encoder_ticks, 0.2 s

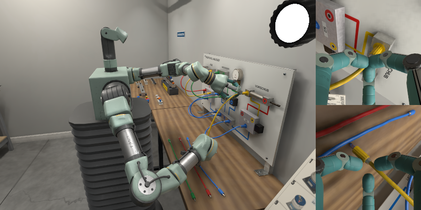R joints 13 55 -17 115 108 -76 -2, 436 -235 45, 28 68 -68, 53 48 70, 20, tips 0 -18 133, 16 9 133, -15 9 133. L joints 98 -9 -85 82 64 -95 -25, 622 -209 340, 85 -25 -46, 50 63 60, 0, tips 0 8 134, 8 -4 133, -7 -3 133. Torso joints 399. Base. Camera 95 -955 610, 16 92 -35, 98 -18 -4
2192,2673,1850,3352,3280,1185,2027,20,0,-18,133,16,9,133,-15,9,133,3158,1947,1084,2983,2776,967,1768,0,0,8,134,8,-4,133,-7,-3,133,399,0,0,2048

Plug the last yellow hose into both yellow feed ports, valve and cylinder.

2278,2687,1779,3355,3290,1113,2112,20,0,-18,133,16,9,133,-15,9,133,3158,1947,1085,2986,2778,964,1771,23,0,-14,113,-19,11,104,21,12,102,399,0,0,2048
